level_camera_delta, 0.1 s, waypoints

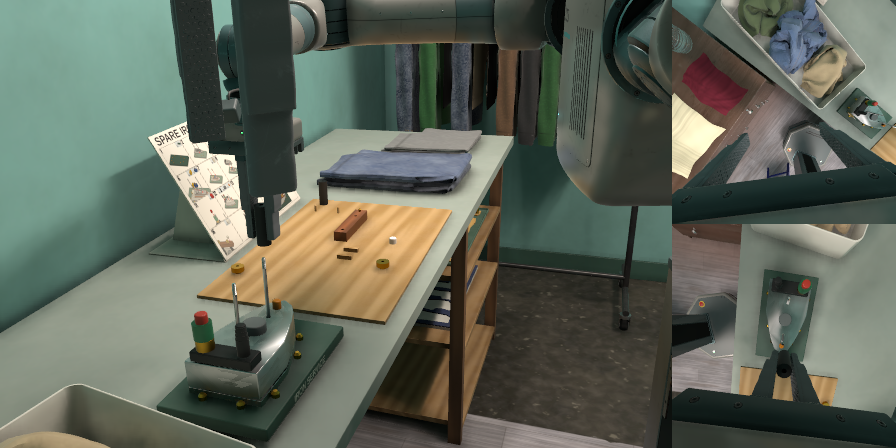R -123 354 925, 0 100 0, -93 0 36, 21. L -66 96 398, 0 100 0, -41 0 91, 128. Base. Camera 565, -2 35 94, 100 4 0

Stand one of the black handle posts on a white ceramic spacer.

R499499480500500500491 L500499502500501500500 B500500500
